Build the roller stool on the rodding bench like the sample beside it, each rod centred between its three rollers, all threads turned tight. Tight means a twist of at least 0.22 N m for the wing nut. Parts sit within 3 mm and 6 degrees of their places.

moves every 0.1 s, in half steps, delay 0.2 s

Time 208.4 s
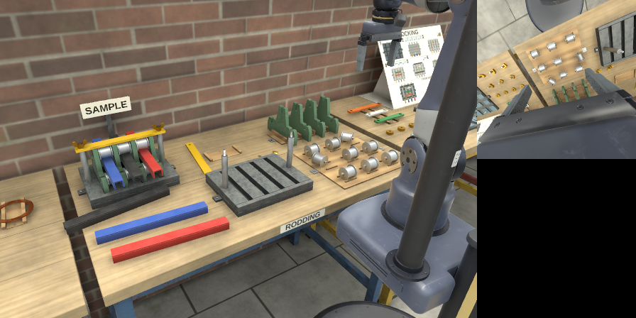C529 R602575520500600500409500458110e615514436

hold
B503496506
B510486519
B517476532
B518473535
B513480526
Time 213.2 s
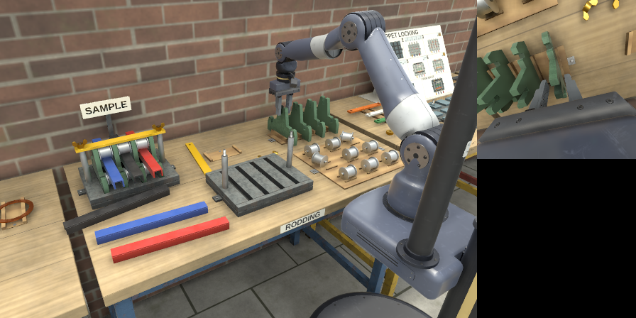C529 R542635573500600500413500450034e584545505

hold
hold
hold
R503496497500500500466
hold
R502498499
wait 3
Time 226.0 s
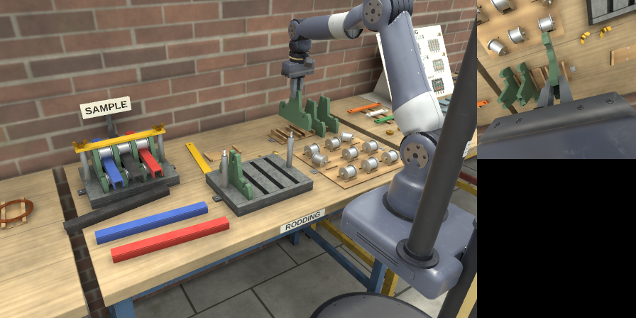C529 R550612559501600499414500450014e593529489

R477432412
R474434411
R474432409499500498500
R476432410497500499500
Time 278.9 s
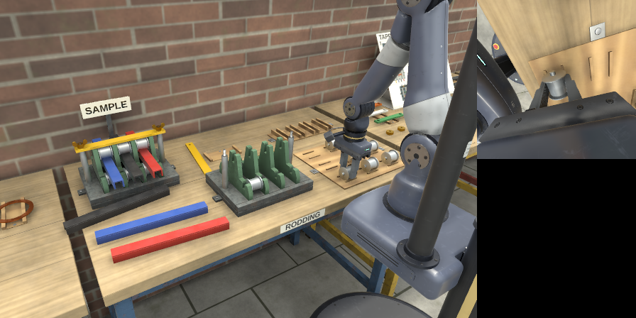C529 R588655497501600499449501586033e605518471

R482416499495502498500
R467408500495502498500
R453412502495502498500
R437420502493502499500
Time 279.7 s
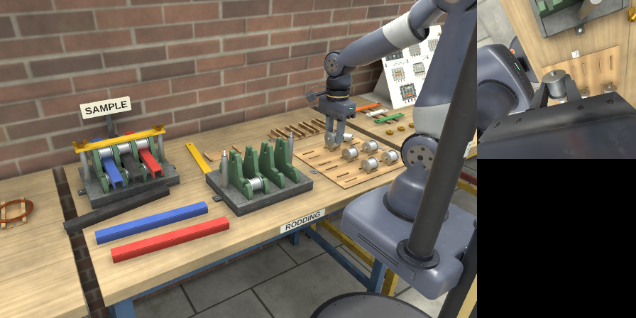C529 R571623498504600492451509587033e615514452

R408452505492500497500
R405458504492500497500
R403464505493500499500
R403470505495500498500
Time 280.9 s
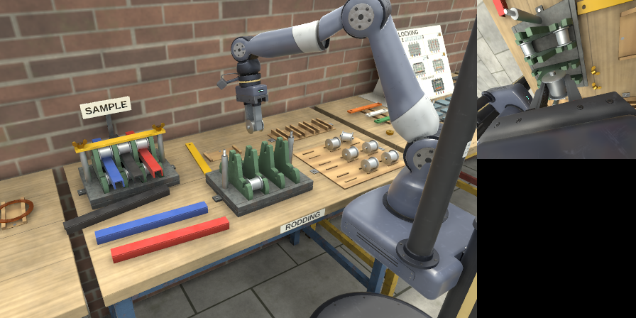C529 R510622499514596477452527584033e571533474

R498552501497498499500
R500540500
R503530501500500500500
R504516500499500498500
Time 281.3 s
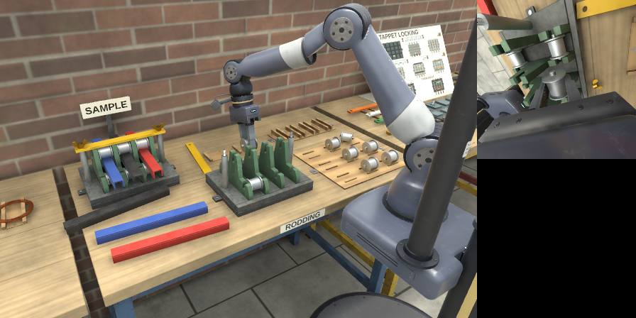C529 R508634500515596475452529583033e566538477

hold
R502496499
hold
hold
hold
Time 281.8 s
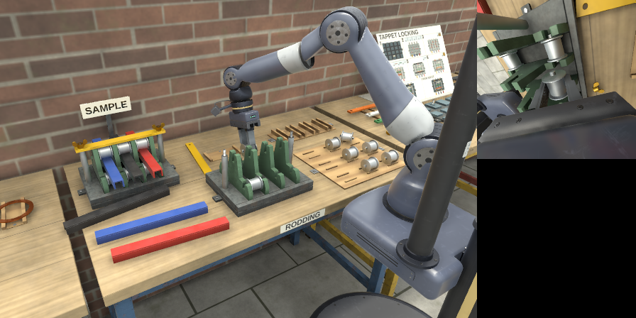C529 R508637500516595475452530583033e564540478

R504494500
hold
hold
R504496498
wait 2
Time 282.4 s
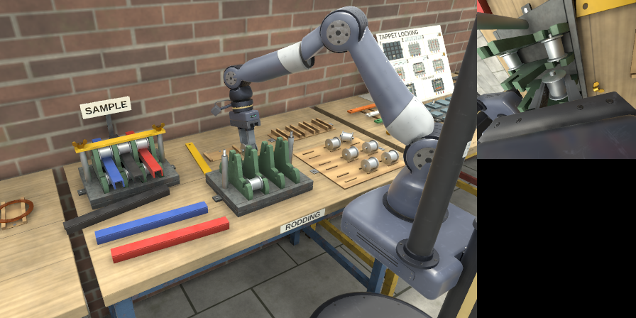C529 R508637500516595475452530583033e564539478

R503502501
R504508500
R504514498
R504518498
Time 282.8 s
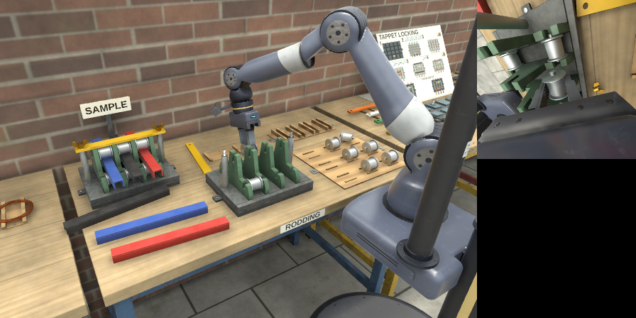C529 R508638500516595475452530583033e564539478

R502520499
R503520501
R503520501
R502522499
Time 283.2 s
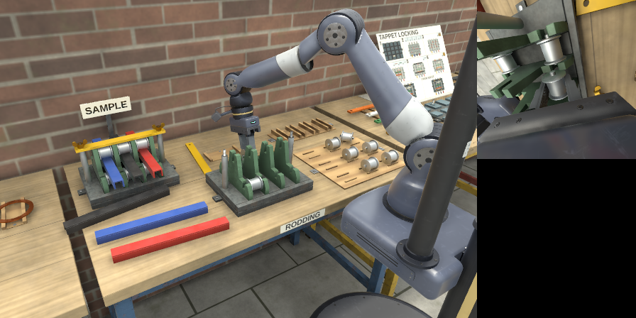C529 R508643499516595475452530583033e563541479

R502520499
R504518498
hold
R504500498
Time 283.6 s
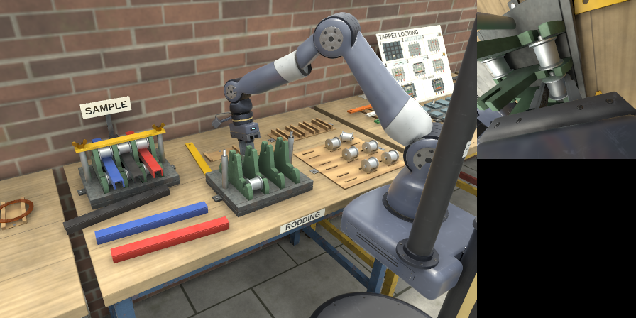C529 R508648499516596475452530583033e561544480

hold
hold
R504500498500500500517
hold
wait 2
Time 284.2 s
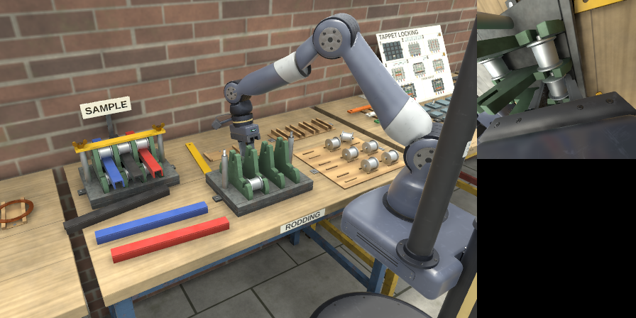C529 R509649499516596475452530583040e561544480

hold
hold
R499486503
R497464508
R499438512
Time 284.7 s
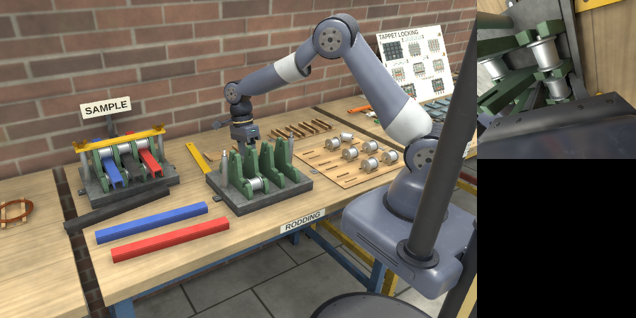C529 R509649499516596475452530583050e561544480

R505416511
R516404510
R530402513
R550414517501500502500
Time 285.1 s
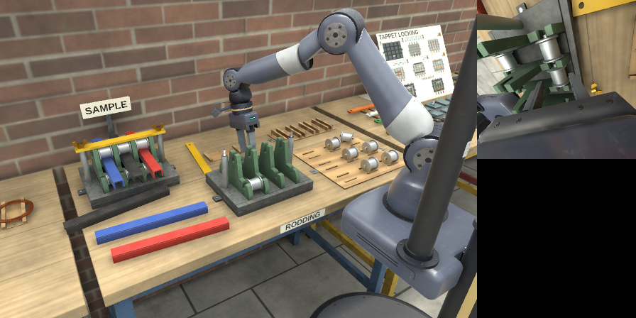C529 R508637501516596475452529583050e564540479

R569430521502500504500
R586454524502500504500
R596476527503502507500
R598494528506502508500
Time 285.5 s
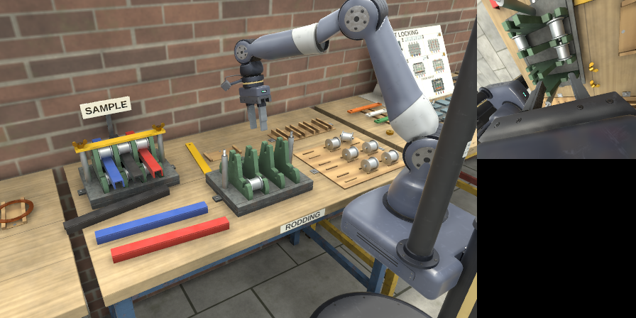C529 R518618505514596476452528583050e576530476

R598508528508502507500
R598520526507502506500
R598526526507500506500
R596530527510500507500
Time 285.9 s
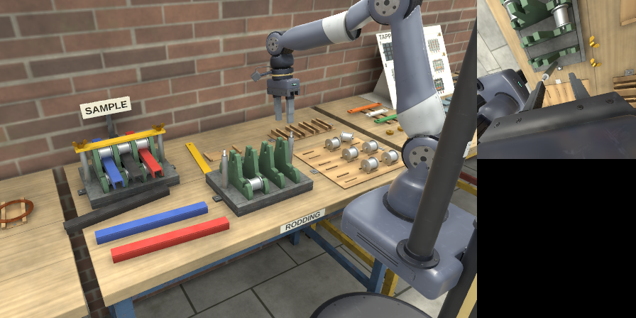C529 R538616512508597479452522585050e591522472

R593532526510500507500
R596534527509500505500
R594536527510500502500
R596536527512500501500
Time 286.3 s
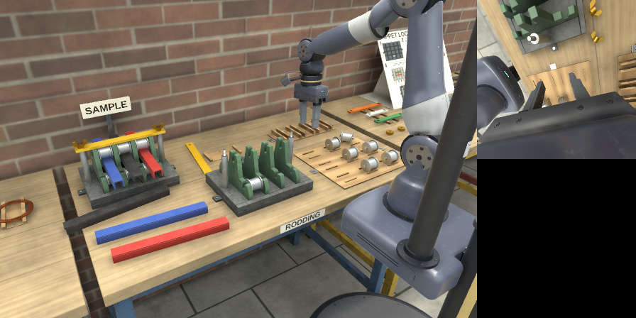C529 R559623518503599485451514586050e602519470

R594534527512500501500
R593536526512498501500
R588540524511498499500
R573540519508498498500
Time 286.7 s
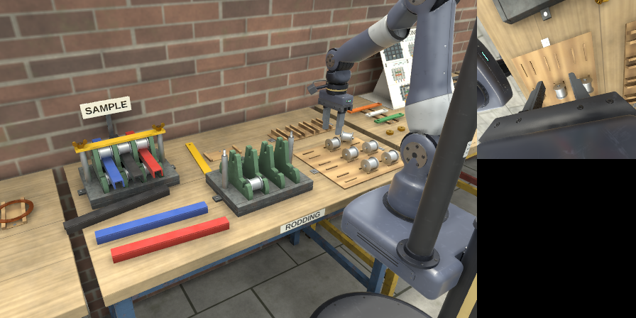C529 R580630524500600492451507587050e609517469

R556540516506500499500
R536538512504500498500
R520536506
R510526502502500499500
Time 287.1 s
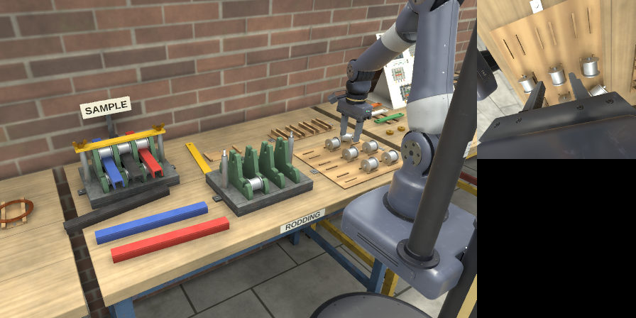C529 R596639528500600498450501586050e612518473

R504512500
hold
hold
hold
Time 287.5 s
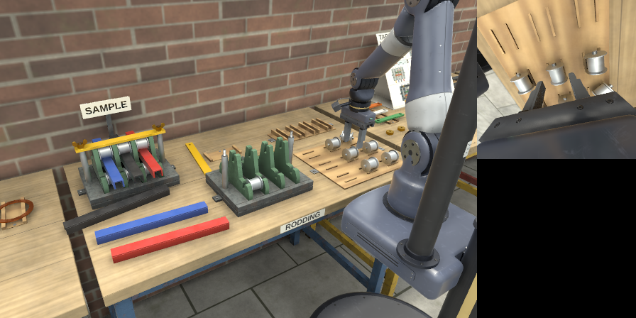C529 R599645529500600499449501586050e612520478

hold
R498498501
R498500501
hold
R499500498
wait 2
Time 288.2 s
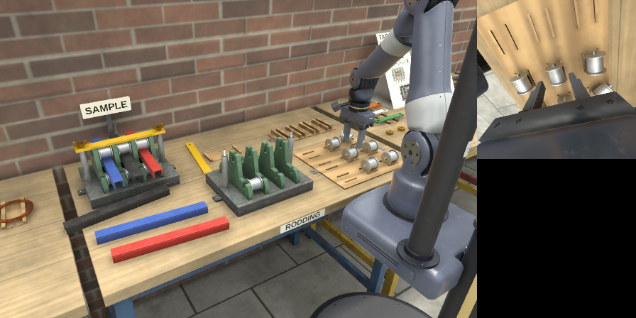C529 R598645529500600500450501586050e612520478

R502518499
R502538499
R500542500
R500534500
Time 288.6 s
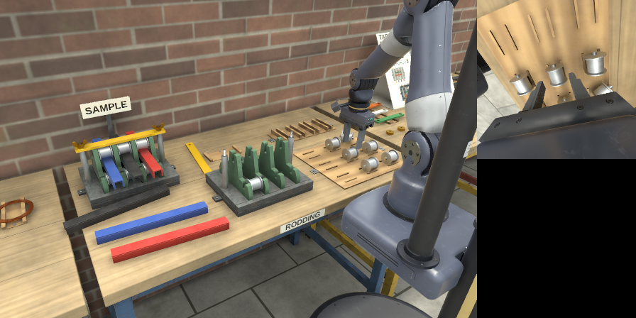C529 R598646529500600500450500586050e611520479

R500528500
R500522500
R499512498
hold
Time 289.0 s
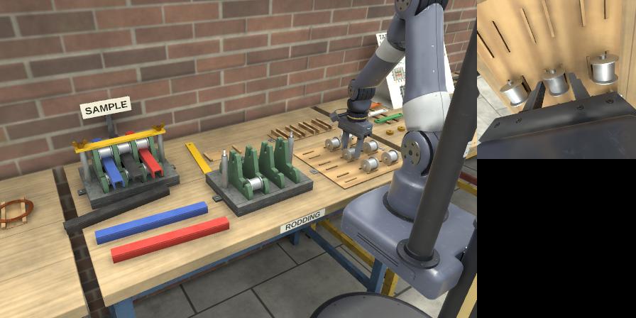C529 R598655529500600499450501586050e609524487

hold
hold
R502500499500500500460
R502500499500500500460
R502498499500500500460
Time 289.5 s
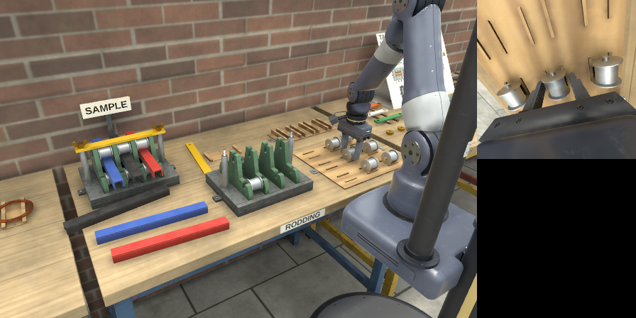C529 R598656529500600500450501586050e609524487

R500498500500500500464
hold
hold
R502488499
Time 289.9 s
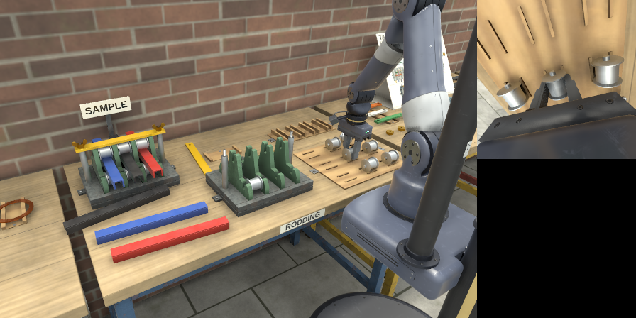C529 R598656529500600499450501586033e609524488

R499468498502500499500
R489446490504500498500
R469432477505498498500
R449430462507498497500
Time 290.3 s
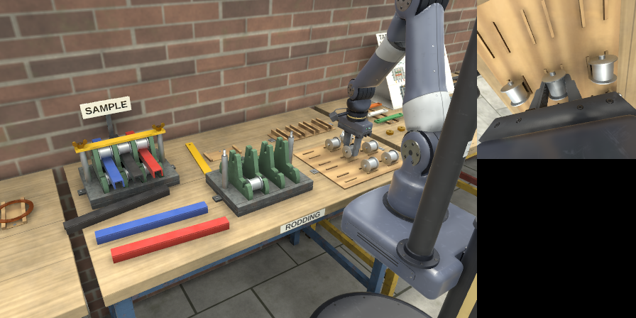C529 R597650528501600501450500586033e610521481

R434438451507500497500
R424446445508500498500
R421452444509500500500
R421454442508500503500
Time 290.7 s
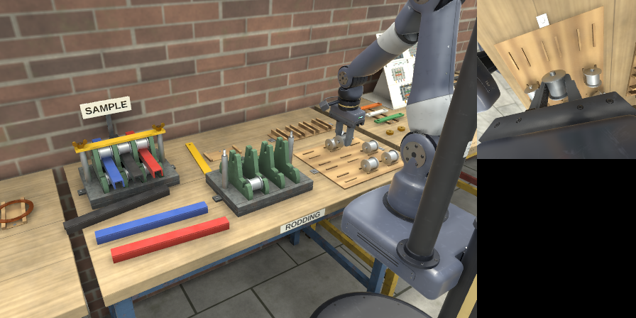C529 R586638520504600506449496586033e610517467

R421454442509500505500
R419454443509500505500
R417454443507500506500
R416456442507498506500
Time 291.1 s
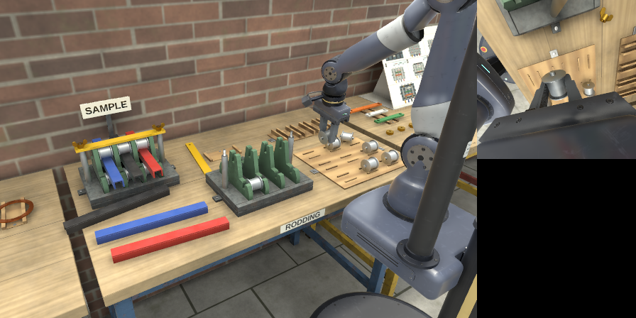C529 R568628507502599514449489585033e612514454

R415458440506498508500
R413464441506500508500
R411472440506500508500
R411486440504500509500
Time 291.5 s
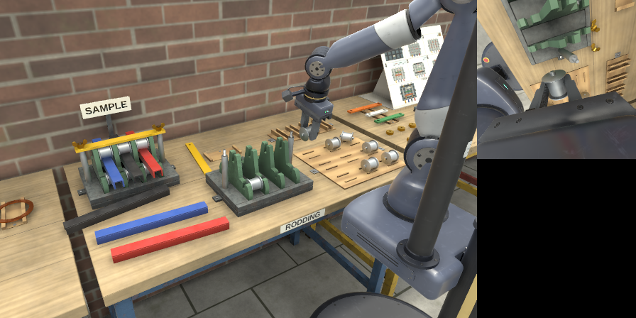C529 R547618492497598520449481584033e614514449

R410504438504500509500
R420530444504500509500
R436558457502500510500
R457568473502500508500
